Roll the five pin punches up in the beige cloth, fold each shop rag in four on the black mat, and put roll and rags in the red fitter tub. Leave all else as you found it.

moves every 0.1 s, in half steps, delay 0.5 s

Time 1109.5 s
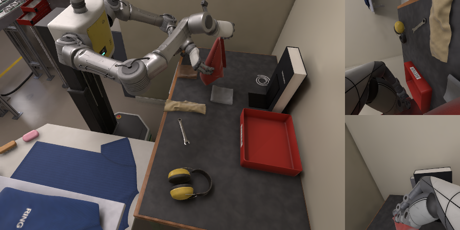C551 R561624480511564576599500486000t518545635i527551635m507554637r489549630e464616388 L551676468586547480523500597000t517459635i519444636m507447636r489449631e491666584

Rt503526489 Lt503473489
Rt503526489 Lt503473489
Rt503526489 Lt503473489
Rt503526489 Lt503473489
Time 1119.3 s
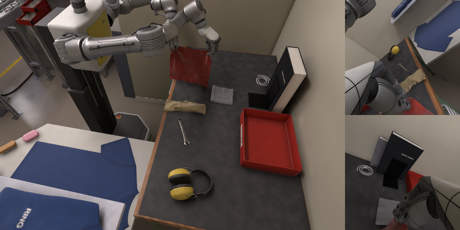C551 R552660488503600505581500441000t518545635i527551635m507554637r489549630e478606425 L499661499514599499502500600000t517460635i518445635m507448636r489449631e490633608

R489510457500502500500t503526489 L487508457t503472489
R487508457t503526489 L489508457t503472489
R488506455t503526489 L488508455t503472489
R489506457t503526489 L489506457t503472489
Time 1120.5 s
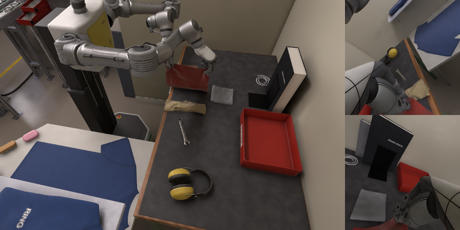C551 R547670462504600506580500439000t517545635i527551635m507554637r489549630e471609401 L494671473514599500502500600000t517460635i518445635m507448636r489449631e499643581

R494536478t503526489 L493536479t503472489
R493534479t503526489 L493534479t503472489
R491536480t503526489 L493534479t503472489
R494532483t503526489 L494532483t503472489
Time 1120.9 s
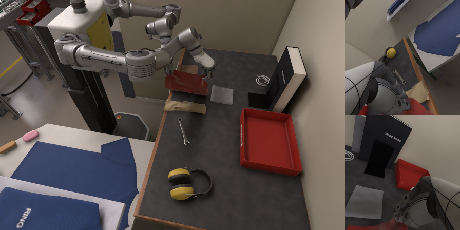C551 R545677457504600506580500439000t518545635i527551635m507554637r489549630e469614397 L492678467514599500502500600000t517460635i518445635m507448636r489449631e499649576

R495526485t503526489 L494528487t503472489
R495518489t503526489 L496520491t503472489
R495514494t503526489e498504496 L497514493t503472489
R497508497t503526489 L497508497t503472489
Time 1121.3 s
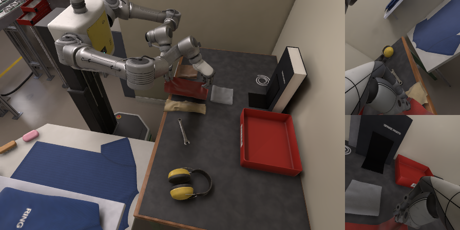C551 R545685452504600506580500439000t518545635i527551635m507554637r489549630e468619394 L491686462514599500502500600000t517460635i518445635m507448636r489449631e498656572

Rt503526489 L496502500t503472489
Rt503526489 Lt503472489
Rt503526489 Lt503472489
Rt503526489 Lt503472489
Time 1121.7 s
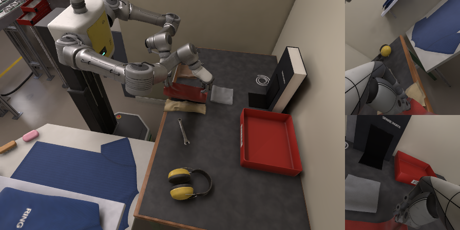C551 R544691449504600506580501439000t518545635i527551635m507554637r489549630e467621392 L491692460514599500502500600000t517460635i518445635m507448636r489449631e497659570

Rt503526489 Lt503472489
Rt503526489 Lt503472489
Rt503526489 Lt503472489
Rt503526489 Lt503472489
Rt503526489 L499498503t503472489
Rt503526489 Lt503472489
Rt503526489 Lt503472489
Rt503526489 Lt503472489
Rt503526489 Lt503472489
R497498503t503526489 L497498503t503472489
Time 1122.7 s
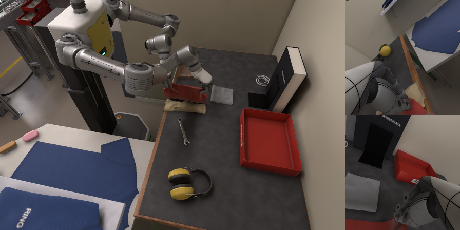C551 R544692448504600506580501439000t518545635i527551635m507554637r489549630e467621392 L491693459514599500502500600000t517460635i518445635m507448636r489449631e497660570

R499498507t503526489 L499500507t503472489
R500500513t503526489 L500502513497500499500t503472489
R502502519t503526489 L500502520t503472489
R503504525t503526489 L504504527496502500500t503472489
R503506531t503526489 L505506531496502500500t503472489
R503508531t503526489 L504510533494500501500t503472489
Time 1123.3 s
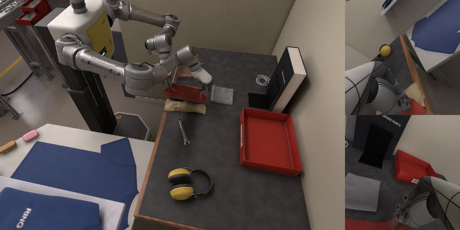C551 R544692449504600506580501439000t518545635i527551635m507554637r489549630e467621392 L491693460514599500502500600000t517460635i518445635m507448636r489449631e497660571

R503512531497498499500t503526489 L504512533494500501500t503472489
R504514527496498500500t503526489 L504514533494500501500t503472489
R504516527496500500500t503526489 L505516531494502501500t503472489
R505518524494500501500t503526489 L506520528494502501500t503472489
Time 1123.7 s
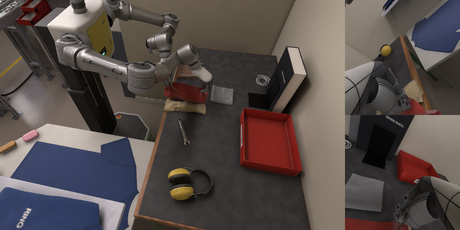C551 R545693454504600506579501439000t518545635i527551635m507554637r489549630e469623396 L492694465514599496503503600000t517460635i518445635m507448636r489449631e495661577

R506520522492500502500t503526489 L506524528493500499500t503472489
R504522523492500502500t503526489e516512541 L506522528493500499500t503472489
R503522525492500502500t503526489e515512542 L506522528494502501500t503472489
R505520524491500500500t503526489e516514545 L504522529494502501500t503472489
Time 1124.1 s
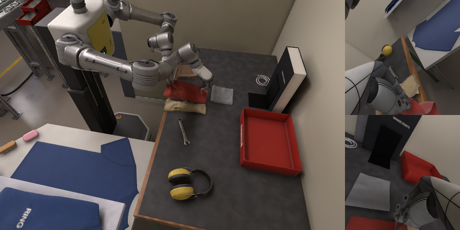C551 R546697460503600503580499440000t518545635i527551635m507554637r489549630e473626402 L493697472514599491504508600000t517460635i518445635m507448636r489449631e491664587

R505520524491500500500t503526489 L507522530493500499500t503472489
R505520526492500502500t503526489 L507522530491500500500t503472489
R505520526492500502500t503526489 L505522526491502500500t503472489
R504522523490500502500t503526489 L505524524489502501500t503472489
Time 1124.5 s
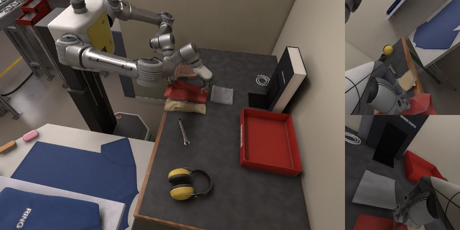C551 R548702466502600497580497440000t518545635i527551635m507554637r489549630e476628411 L496703478513598485505514599000t517460635i518445635m507448636r489449631e486667596

R502526519489500501500t503526489 L503524521487502501500t503472489
R500526515487500501500t503526489 L501524517487502500500t503472489
R501524511487500501500t503526489 L499522512487502500500t503472489
R500520509491500500500t503526489 L499518507489500501500t503472489
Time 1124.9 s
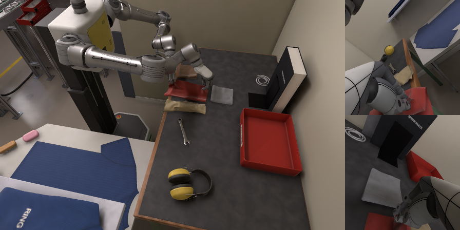C551 R550707471501600491580494440000t518545635i527551635m507554637r489549630e479631420 L497708484514597480505520598000t517460635i518445635m507448636r489449631e480670605

R498516505494500501500t503526489 L499514503491500500500t503472489
R498510501496498500500t503526489 L498510501494500501500t503472489
R497504499t503526489 Lt503472489
R497498497500500500500t503526489 Lt503472489
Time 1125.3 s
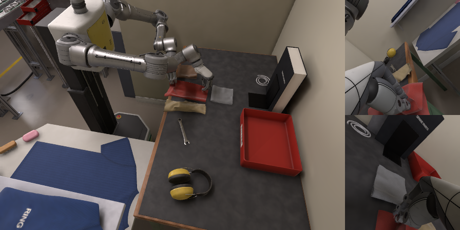C551 R550712474499598482580490441000t518545635i527551635m507554637r489549630e480635429 L498713488513595470507529595000t517460635i518445635m507448636r489449631e474672611

Rt503526489 Lt503472489
R497498499t503526489 Lt503472489
Rt503526489 Lt503472489
R497498499t503526489 Lt503472489
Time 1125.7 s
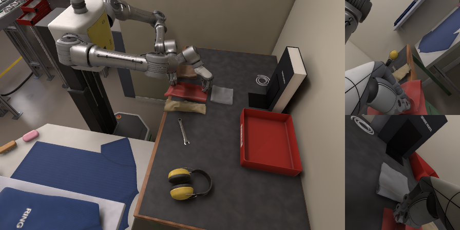C551 R551715475499598478580488442000t518545635i527551635m507553637r489549630e480637432 L498715488512593465507534594000t517460635i518445635m507448636r489449631e472673613

Rt503526489 Lt503472489
Rt503526489 Lt503472489
R498498496t503526489 L496498495t503472489
Rt503526489 Lt503472489
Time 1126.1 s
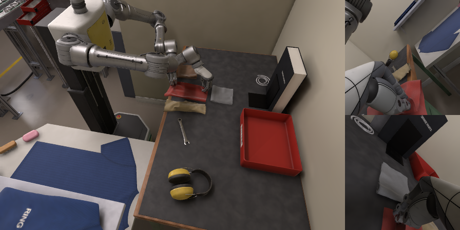C551 R551715475499598479580488442000t518545635i527551635m507553637r489549630e480637432 L498715488512593466507534594000t517460635i518445635m507448636r489449631e472673613

Rt503526489 Lt503472489
R497498497t503526489 Lt503472489
Rt503526489 Lt503472489
Rt503526489 Lt503472489
Rt503526489 Lt503472489
Rt503526489 Lt503472489
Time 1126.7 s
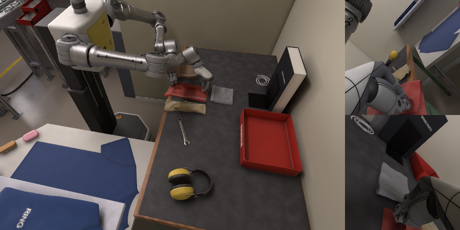C551 R551715475499598479580488442000t518545635i527551635m507553637r489549630e480637432 L498715488512593466507534594000t517460635i518445635m507448636r489449631e472674613

Rt503524490i494489495m499492495 Lt503474490i503516494m499507496r500499500
R495498502t501514494i496497498m499498497r500506501e500496509 L499498503t502484494i505508497m499500498r500495500
R494498505t499499498i499507500m499508499r500511501 L499498507t500497497i504497499m500491500r500494499
R494496505t499491499i500512501m500509500r500515501 L497500508t499504499i500488501m499490499r500490500
R492498506t500499500i499501500m500500499r500503500 L497500508t501496499i500493501m500497500r500497500
R494498505t500498501i499501500m500500499r500502500 L499498507t500500501i499495500m500498500r500496501
R494498505t500498500i499502499m500502499r500502500 L499498507t500502500i499497499m500497500r500496500
R494498505t499493500i500508499m500508500r500508500 L499498507t499508500i499494499m500492500r500492500
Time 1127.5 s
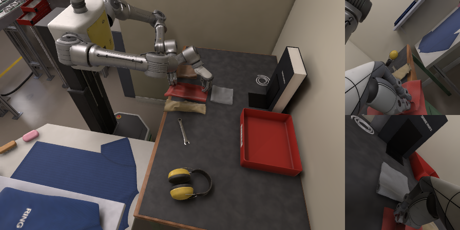C551 R550715475499598479580488442000t518546634i526555636m507556636r488554631e480636433 L498715489512593466507534594000t517459635i526447635m507445635r489445631e472672613

R493498508t500498500i500502500m500502501r500502500 L499498507t500503500i500499500m500498500r500498500
R493498508t499497500i500503500m500503500r500503500 L499498507t499504500i500497500m500498500r500497500
R494498505t500497500i500502500m500502500r500502500 L499498507t500503500i500498500m500498500r500498500
R494498505t499493500i500507500m500507500r500507500 L499498507t499507500i500493500m500494500r500493500
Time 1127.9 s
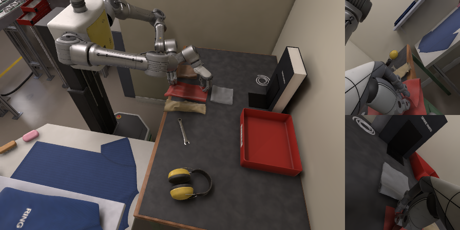C551 R549715477499598478580488442001t517541634i525559635m507559634r488560631e480637433 L498715491512593466507534594003t517459634i524439635m507439635r489439631e471671615

R494496507t499491500i500509501m500509501r500509500 L498498510t499508500i500492500m500492500r500492500
R499492512 L500494513
R504484514i500504500m500504500 L500490515
R505476511 L501486513
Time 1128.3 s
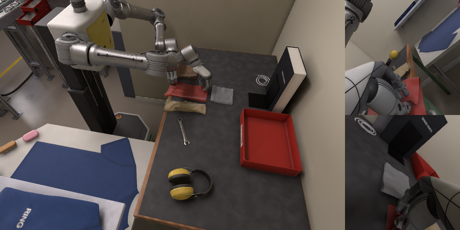C551 R548715479499598478580488442013t516536634i525565635m507565635r488566631e480637434 L499715493512593466507534594015t516465634i524434635m507434635r489433631e470670617

R504466505504498500500 L499480507
R505450496513494499500 L499472503503498503500
R504442489519492498500e497460451 L499468498504496505500
R503444488522490499500 L500472496504494505500
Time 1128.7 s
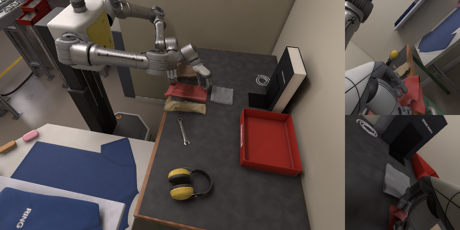C551 R549714481499598478580488442028t515528634i525573636m507573636r488574631e481637437 L499714496512593466507534594029t515472634i524427635m507427635r489426631e470667619

R500448485519490498500 L501478497506494504500
R496456477517490499500 L502484495504494505500
R495458469514490498500 L501486493504494505500
R492462458512492497500 L501490493503494503500
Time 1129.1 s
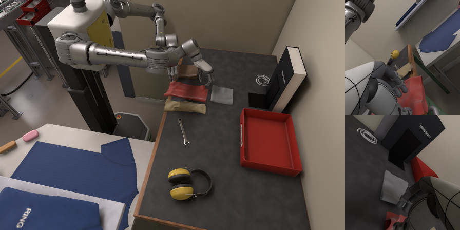C551 R550705481500599486582492444029t515528634i525573635m507573635r488574631e481630431 L500709497511594467505533594029t515472634i524427635m507427635r489426631e471663620

R487462449508492498500 L501490493501494502500
R486464440504492498500e476474438 L502492490501494502500
R486464436501492497500 L502492490501494502500
R484466432501494497500 L502492490500494500500
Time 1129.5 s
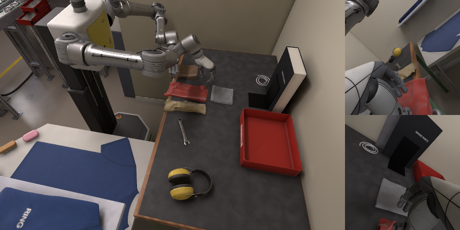C551 R551695478502600499586498450029t515528634i525574635m507573635r488574631e478625417 L501706497509595471499529596029t515472634i524427635m507427635r489426631e473662619

R483466429498494496500 L504492489500494500500
R483472429495494494500 L503494488500494500500
R484474431494494492500e464480446 L504492489500494500500
R483476435492494493500 L507492490500494500500
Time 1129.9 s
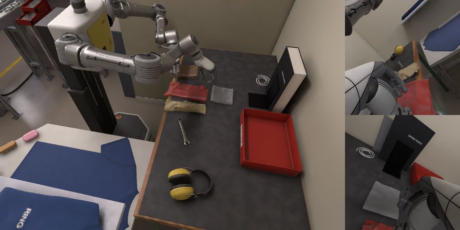C551 R548687466504600502589497455029t515528634i525574635m507573635r488574631e473620403 L501704495509596472494529596029t515472634i524427635m507427635r489426631e474664618

R484478441491494491500t500498500i500502500m500502500r500502500 L507492492498492501500
R485484448491494489500t499494500i500506500m500506500r500506500 L507492492498492501500
R486488456492492486500t499491500i500509500m500509500r500509500 L506492493500492500500
R490494467491492484500t498489500i500510500m500511500r500510500 L508490494500492500500
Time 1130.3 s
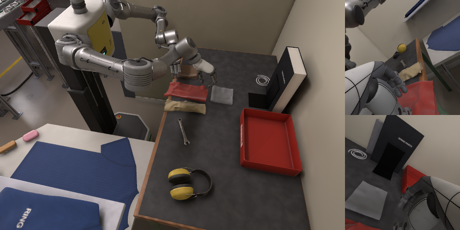C551 R545681450509600500591492459029t515528634i525574635m507573635r488574631e464615389 L503703493510596472490529595029t515472634i524427635m507427635r489426631e474666616

R487498477492492482500t498489500i500511500m500511500r500511500 L511490495498490501500
R486498484491492480500t498489500i500511500m500511500r500511500 L515488500500488500500
R480500489493490479500t498489500i500511500m500511500r500511500 L517486503501488502500
R473500493494490477500t498490500i500510500m500510500r500510500e478518475 L522482505501488502500
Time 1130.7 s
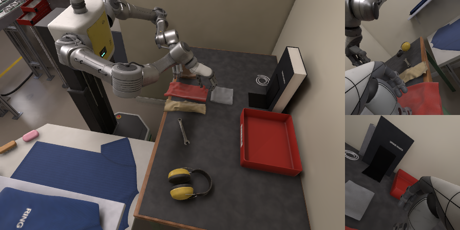C551 R543677439518598494592481465039t514523634i525579635m507579635r488580631e457614380 L505701491511596472484529594029t515472634i524427635m507427635r489426631e474669614

R464502494494488477500 L527482507501488502500
R461502496495488476500 L531482510502486504500
R457504498495488476500 L534482513502484504500
R453504499495488476500 L535480515502484504500
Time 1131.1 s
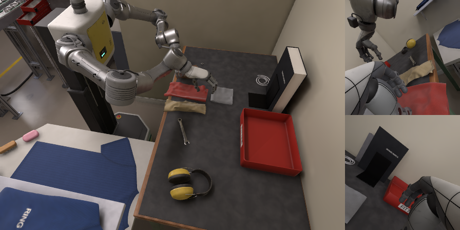C551 R541676435533594489590466473066t512510634i525592635m507593635r488593631e452618374 L509699491512596473476529593029t515472634i524427635m507427635r489426631e475670612

R452504502495490476500e472530478 L536480516502484504500e505494498
R452504505497490475500e474528481 L536480516503484503500e511484495
R452502506497490475500 L536480516503484501500
R454502506499490478500 L537482518503482501500
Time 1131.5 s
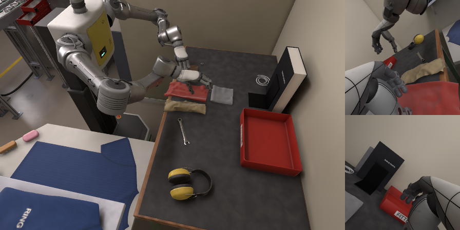C551 R534677434550586489584448483079t511503634i525599635m507599635r488600631e446623368 L516695493512596475465527590029t515472634i524427635m507427635r489426631e476668612

R456506509498492481500 L535484519501482502500
R457508513498492481500 L535484519501482502500
R458512519499492483500e497532503 L537484523503480501500
R459518525500494485500e506534508 L536484525502480499500
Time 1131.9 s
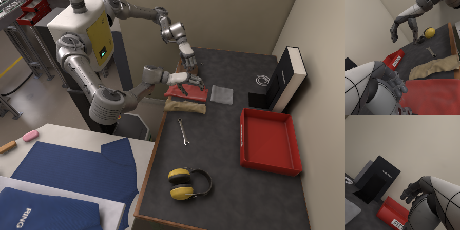C551 R524677434566574491574433491080t511503634i525599635m507599635r488600631e440629363 L524691497512597478454525585029t515472634i524427635m507427635r489426631e478665611

R459522530500496485500e510544513 L536486530502480499500
R459526534500496485500 L536486532503480501500
R457526540500496485500 L538486531500480500500
R456528542500496487500 L539486533500480500500
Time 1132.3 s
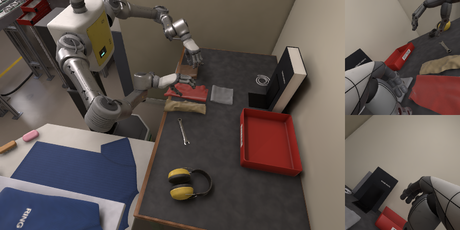C551 R515678437576564495564423496080t511503634i525599635m507599635r488600631e436636362 L533688501513597481442523578029t515472634i524427635m507427635r489426631e479663611

R457528541500496487500e514556526 L537488534502482499500
R462526537499496489500e515546528 L531488530502484499500
R470522531500496491500e512538525 L525490526502486499500
R478516523499498494500 L519492518502490499500
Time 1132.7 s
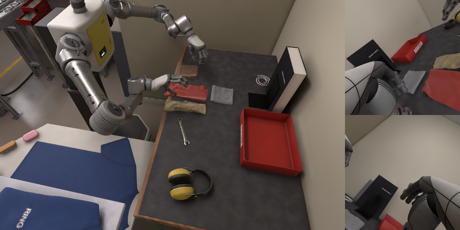C551 R507683444584555497555416498080t511503634i525599635m507599635r488600631e438648365 L541685508515597484431522569029t515472634i524427635m507427635r489426631e479662612

R483510516500498496500 L512494512
L502496505500498500500
R496500502500500500500
L497498499
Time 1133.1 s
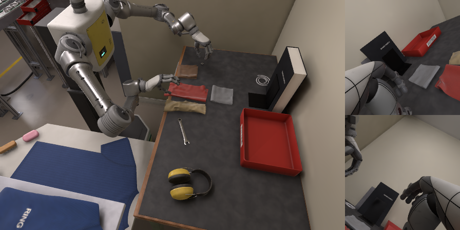C551 R499688452588547500547412500080t511503634i525599635m507599635r488600631e441658371 L549683514517598487423521560029t515472634i524427635m507427635r489426631e479660612

hold
hold
hold
R498500501 L498498501
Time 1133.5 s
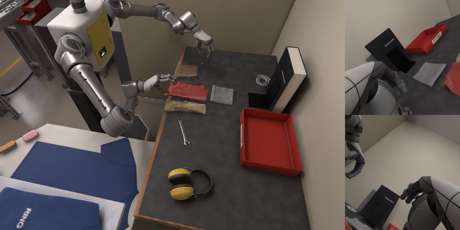C551 R497689455589546500546411500080t511503634i525599635m507599635r488600631e441661372 L551683516517598487421521558029t515472634i524427635m507427635r489426631e479660613

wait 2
R494500505 L497500499500502500500
R487502510499498498500 L497502497499506498500
R482504513500498496500e492524506 L495506494497512497500
R477506517500498496500e483538506 L494508492494514496500
R472510521499498494500e485542511 L494512487493518494500
R468514526500498491500e482548515 L495516485493522494500
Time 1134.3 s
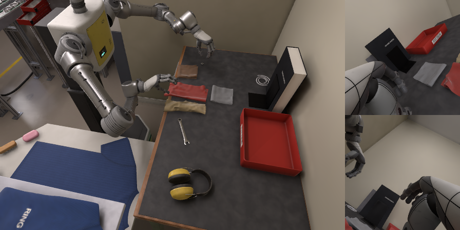C551 R497690455589546500546411500080t511503634i525599635m507599635r488600631e441662373 L551683516517598487422521558029t515472634i524427635m507427635r489426631e479660613

R469518528501496493500e477550517 L497520484493524494500
R472520526501496493500e481544517 L494518483492524493500
R474522525500496491500 L494518481492522493500
R476524524501496493500e484538518 L495520480493522494500
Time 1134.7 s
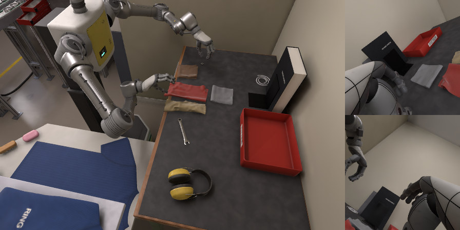C551 R492691459590543501543410501080t511503634i525599635m507599635r488600631e439669375 L550685514518597482429526566029t515472634i524427635m507427635r489426631e478661614

R480524524499498494500e474542516 L495522480493522494500
R482524524499498494500 L494522478493524494500
R486524522502496495500 L494522477491524495500
R491526519500496496500 L494522478491522495500
